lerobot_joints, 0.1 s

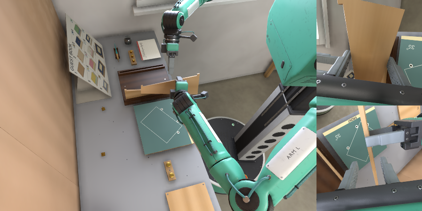R joints 47 41 -62 112 78 -68 -122, 499 -67 280, 0 57 -82, 0 82 57, 45. L joints 50 40 -83 108 88 -33 -131, 461 -15 225, 0 -82 -57, 0 57 -82, 72. Torso joints 854. Base. Camera 588 579 1019, -4 -53 -85, -100 1 4
{"right_j1.pos": 46.9, "right_j2.pos": 40.9, "right_j3.pos": -61.8, "right_j4.pos": 111.8, "right_j5.pos": 77.7, "right_j6.pos": -68.1, "right_j7.pos": -121.6, "right_grip.pos": 41, "left_j1.pos": 49.6, "left_j2.pos": 39.6, "left_j3.pos": -82.8, "left_j4.pos": 107.9, "left_j5.pos": 88.2, "left_j6.pos": -32.6, "left_j7.pos": -131.2, "left_grip.pos": 66, "t1.pos": 854.5, "forward.pos": 0.0, "left.pos": 0.0, "turn_left.pos": 0.0}

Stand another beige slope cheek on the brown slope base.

{"right_j1.pos": 46.9, "right_j2.pos": 40.9, "right_j3.pos": -61.8, "right_j4.pos": 111.4, "right_j5.pos": 77.9, "right_j6.pos": -68.2, "right_j7.pos": -122.0, "right_grip.pos": 41, "left_j1.pos": 49.6, "left_j2.pos": 39.5, "left_j3.pos": -82.7, "left_j4.pos": 107.5, "left_j5.pos": 88.6, "left_j6.pos": -32.7, "left_j7.pos": -131.6, "left_grip.pos": 57, "t1.pos": 854.5, "forward.pos": -3.2, "left.pos": 1.1, "turn_left.pos": -0.3}
